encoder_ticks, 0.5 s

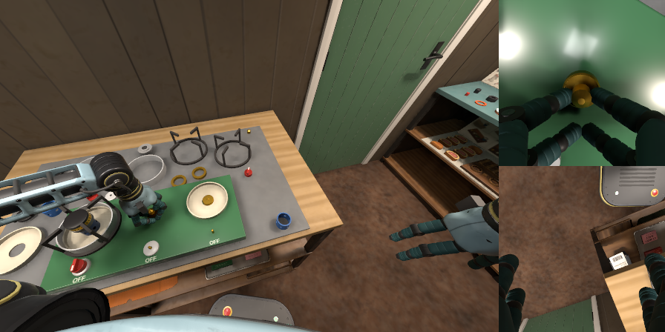R joints 94 107 -84 144 -83 97 127, 274 -347 220, -1 0 -100, 0 100 0, 112, tips 19 -66 131, 19 66 131, -19 66 131, -19 -66 131. L joints 33 87 -55 127 -106 74 -1, 341 338 70, 0 0 -100, 74 -68 0, 13, tips 19 14 130, 19 -15 130, -19 -7 128, -19 7 128. Torso joints 736. Base. Camera 128 9 611, 63 7 -77, 11 -99 0
3114,3269,1089,3684,1104,3147,3491,112,19,-66,131,19,66,131,-19,66,131,-19,-66,131,2425,3041,1418,3497,842,2889,2038,13,19,14,130,19,-15,130,-19,-7,128,-19,7,128,736,0,0,2048

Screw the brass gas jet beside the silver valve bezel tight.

3114,3269,1089,3683,1104,3147,3491,112,19,-66,131,19,66,131,-19,66,131,-19,-66,131,2404,3086,1424,3488,868,2849,1189,0,18,10,129,19,-7,128,-19,-7,128,-19,8,128,735,0,0,2048
